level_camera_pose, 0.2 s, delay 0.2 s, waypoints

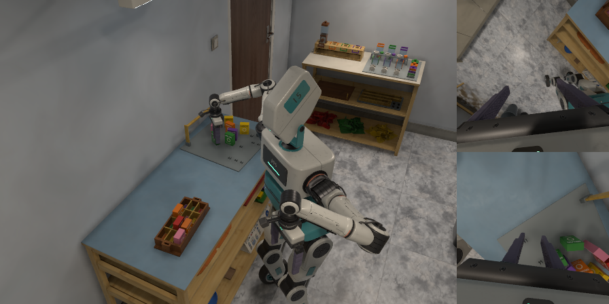R -100 1328 1848, 0 100 0, -29 0 96, 44. L 168 1105 841, 0 100 0, -41 0 91, 128. Base. Camera 1481, -1 61 79, 100 2 0
R475832712500600500471500596044 L542776460500600500459500591128 B500500500

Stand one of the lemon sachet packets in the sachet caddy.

R487832734500600500484500599044
